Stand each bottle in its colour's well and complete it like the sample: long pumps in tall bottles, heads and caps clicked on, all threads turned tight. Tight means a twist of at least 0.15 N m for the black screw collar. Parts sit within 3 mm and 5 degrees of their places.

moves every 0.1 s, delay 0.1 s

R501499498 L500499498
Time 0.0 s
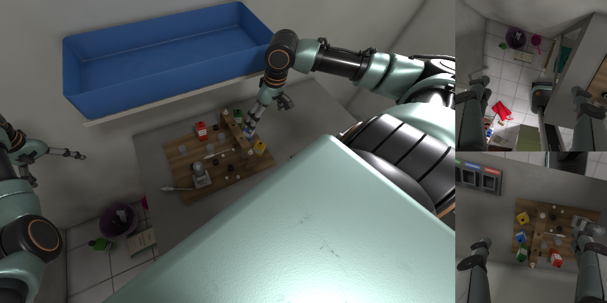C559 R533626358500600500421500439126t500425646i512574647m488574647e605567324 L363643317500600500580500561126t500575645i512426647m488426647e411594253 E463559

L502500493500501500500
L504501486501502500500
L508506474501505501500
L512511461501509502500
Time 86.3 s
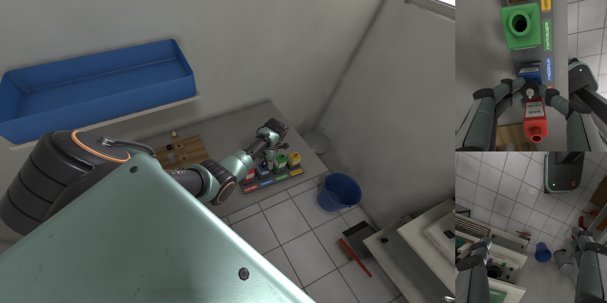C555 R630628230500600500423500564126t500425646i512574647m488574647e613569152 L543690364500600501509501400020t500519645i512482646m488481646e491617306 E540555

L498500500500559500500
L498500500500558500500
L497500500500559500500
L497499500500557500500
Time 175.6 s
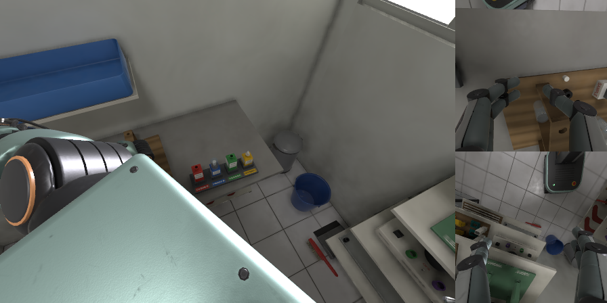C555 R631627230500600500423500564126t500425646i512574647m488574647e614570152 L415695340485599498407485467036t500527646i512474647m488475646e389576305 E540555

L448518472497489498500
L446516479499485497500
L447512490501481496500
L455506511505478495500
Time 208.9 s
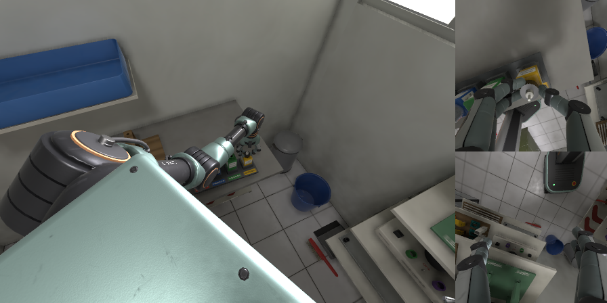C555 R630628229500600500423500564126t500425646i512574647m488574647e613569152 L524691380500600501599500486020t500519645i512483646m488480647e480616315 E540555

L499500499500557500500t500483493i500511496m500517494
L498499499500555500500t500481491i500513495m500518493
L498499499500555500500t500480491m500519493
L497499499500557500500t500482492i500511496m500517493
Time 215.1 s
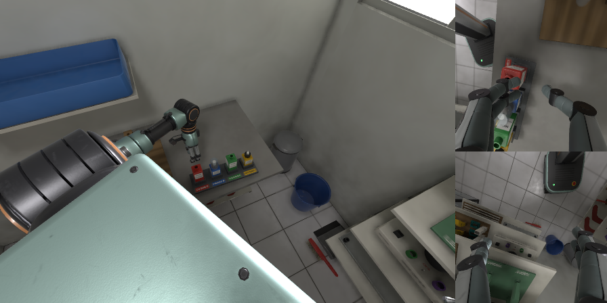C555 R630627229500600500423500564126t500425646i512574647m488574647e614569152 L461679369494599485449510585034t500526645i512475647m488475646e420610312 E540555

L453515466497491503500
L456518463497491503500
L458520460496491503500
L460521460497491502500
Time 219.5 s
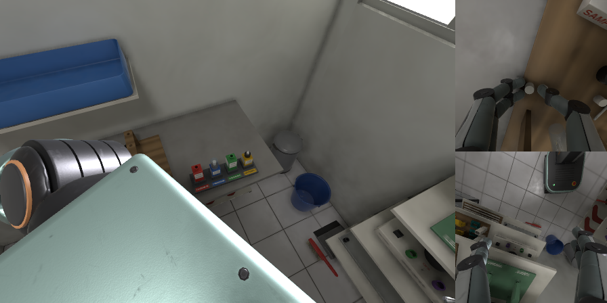C555 R631628230500600500423500564126t500425646i512574647m488574647e614570152 L388713338500600500435500576020t500519645i512482646m488482647e391590293 E540555

L500498499
Lt500495500i500504500m500505500
Lt500495500i500505500m500505500
hold
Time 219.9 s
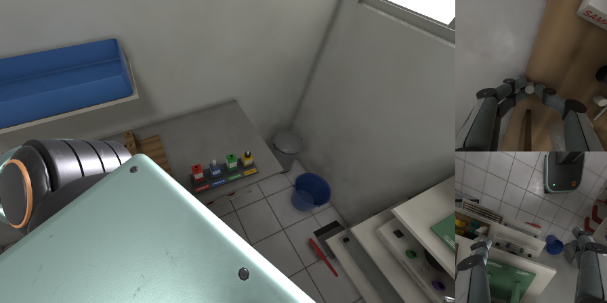C555 R631627230500600500423500564126t500425646i512574647m488574647e614570152 L388713338500600500435500576010t500514645i512486646m488487647e390589293 E540555

Lt500498499i500501499m500502499
Lt500495498i500502499m500504498
Lt500492496i500505498m500506497
Lt500491496i500506498m500507497
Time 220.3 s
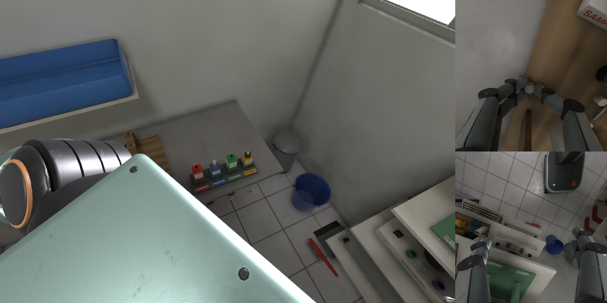C555 R631627230500600500423500564126t500425646i512574647m488574647e614570152 L388713338500600500435500576006t500512645i512488646m488489646e390589293 E540555

L500498499t500491496i500507497m500508497
L501491497
L506484493
L523484485
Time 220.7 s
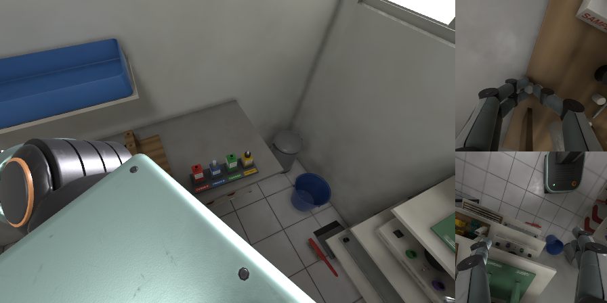C555 R631627230500600500423500564126t500425646i512574647m488574647e614570152 L389711337500600500435500576004t500511644i512489646m488490646e390587293 E540555

L541489479
L555490481t500491496m500508497
L560490488
L563489494i500507498
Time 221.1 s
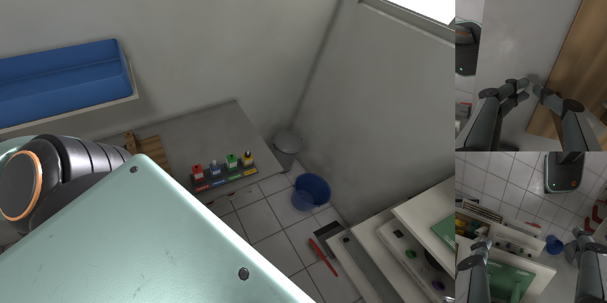C555 R631627230500600500423500564126t500425646i512574647m488574647e614570152 L407706330500600500435500576004t500511644i512489646m488490646e386579295 E540555

L564489499
L563488504499501500500
L563487507499502499500
L562487509499504499500
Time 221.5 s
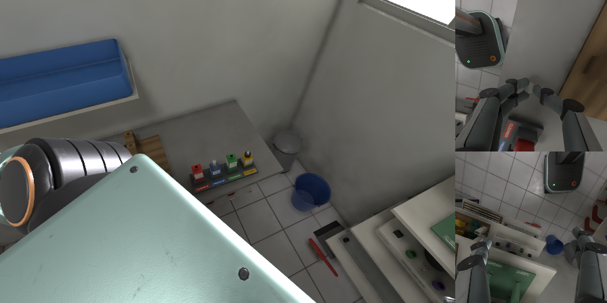C555 R631627230500600500423500564126t500425646i512574647m488574647e614570152 L433701330500600500436500576004t500511644i512489646m488490646e389587292 E540555

L561487511500505500500
L560486514500507500500
L559485516499508500500
L558485518499509499500
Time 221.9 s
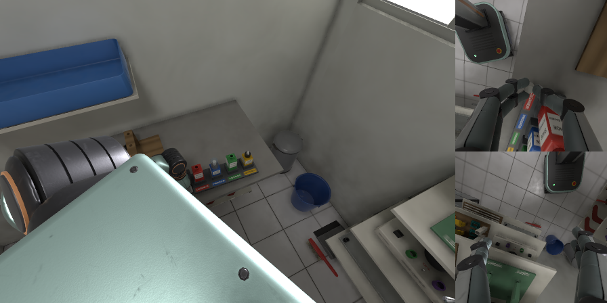C555 R631627230500600500423500564126t500425646i512574647m488574647e614570152 L455697335500600500441500581004t500511644i512489646m488490646e401606286 E540555

L557486519499509499500
L556485522499509500500
L555485523499510500500
L555483526500510499500
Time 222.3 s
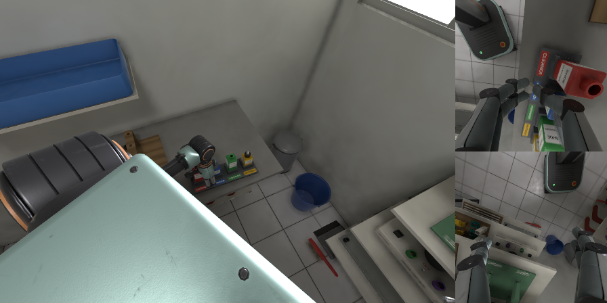C555 R630627230500600500423500564126t500425646i512574647m488574647e614570152 L479691343500600498452502587004t500511644i512489646m488490646e424623287 E540555

L552484527500509499500
L552483531500509500500
L550483534499510500500
L547483537499509499500
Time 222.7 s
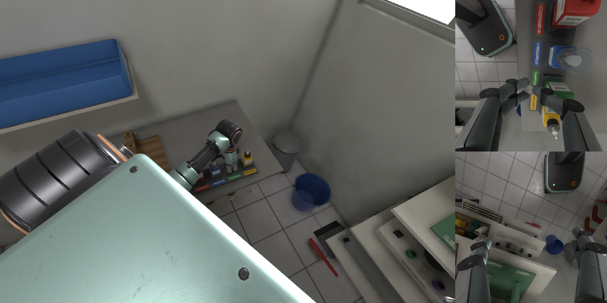C555 R630628230500600500423500564126t500425646i512574647m488574647e613570152 L505683357501600496466504594004t500511644i512489646m488490646e451628295 E540555

L544484540500508499500
L536486542500506499500
L527489543501505499500
L514498532501503499500
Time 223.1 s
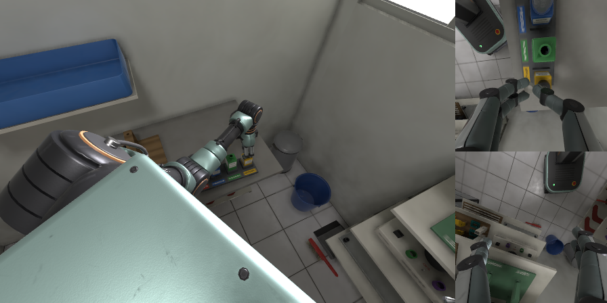C555 R630628230500600500423500564126t500425646i512574647m488574647e613569152 L522677374501600495476505597004t500511644i512489646m488490646e472621310 E540555

L504505519501502500500
L498506507
hold
L498499499
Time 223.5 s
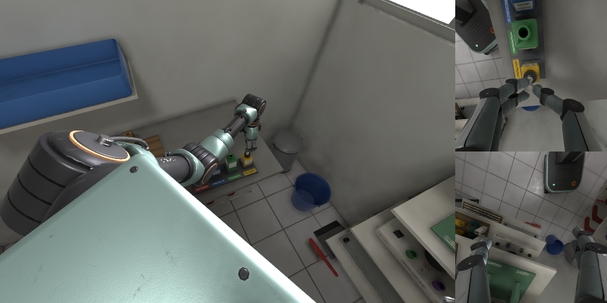C555 R630628229500600500423500564126t500425646i512574647m488574647e613569151 L524679381501600495479505598004t500511644i512489646m488490646e479614318 E540555

hold
Lt500490496i500509496m500508497
L498501499t500488495i500510496m500509496
L498503498500500499500m500510496
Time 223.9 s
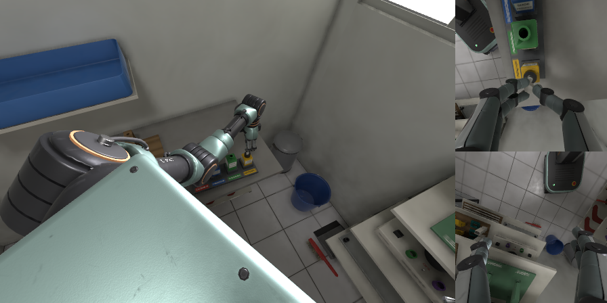C555 R630628229500600500423500564126t500425646i512574647m488574647e613569152 L524679381501600496479504598003t500510644i512489646m488490646e479615318 E540555

L498504498
L498505499
L498505500
L499505500
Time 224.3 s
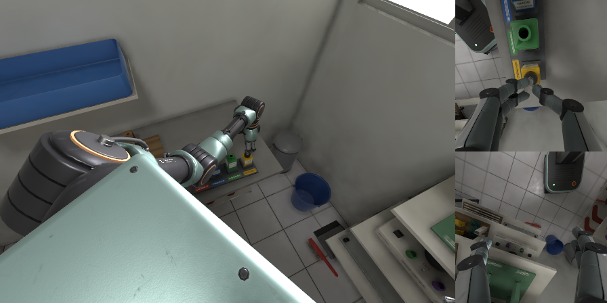C555 R630628230500600500423500564126t500425646i512574647m488574647e613569152 L524681381502600496479504598003t500510644i512489646m488490646e478615317 E540555

L499505499
L499505499
L499505499
L499506499
